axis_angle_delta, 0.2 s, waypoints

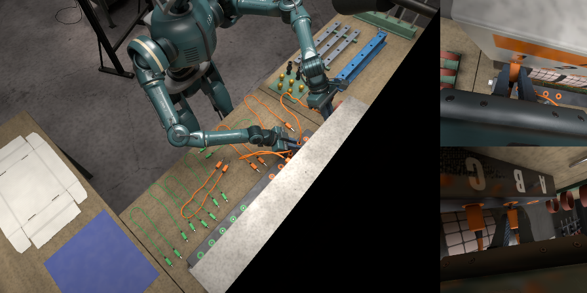R 627 21 80, 62 62 -49, -71 71 0, 15. L 686 86 266, 52 0 -85, 0 -100 0, 15. Base. Camera 872 -577 1134, -40 31 -86, 72 68 -9

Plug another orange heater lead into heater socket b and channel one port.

right position: 0.1 -0.1 -1.7; rotation: -0.57 0.81 -0.15 0.9; gripper: 0.0
left position: 0.7 0.0 -0.1; rotation: -0.08 -1.00 -0.02 1.2; gripper: 0.0
base: 0.0 0.0 0.0
